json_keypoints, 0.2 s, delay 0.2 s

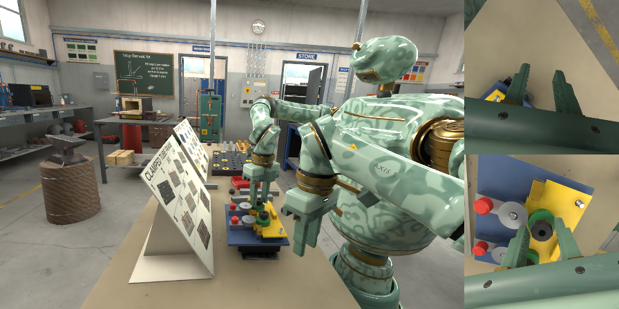R 441 31 950, 0 1 -100, -86 -52 -1, 35. L 402 280 986, 0 2 -100, 83 56 1, 33. Base. Camera 590 623 1264, -9 -96 -27, -100 8 5
{"right": {"points": [440.9, 30.5, 1070.3, 464.8, 45.5, 950.5, 417.5, 17.1, 950.2]}, "left": {"points": [402.1, 278.3, 1106.1, 423.7, 294.9, 986.3, 380.2, 265.3, 985.9]}, "base": [0.0, 0.0, 0.000]}

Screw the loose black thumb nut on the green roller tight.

{"right": {"points": [441.6, 30.0, 1070.6, 442.6, 59.0, 950.9, 440.5, 3.9, 950.2]}, "left": {"points": [402.0, 278.3, 1106.2, 423.6, 294.9, 986.4, 380.1, 265.3, 986.0]}, "base": [0.0, -0.1, 0.000]}
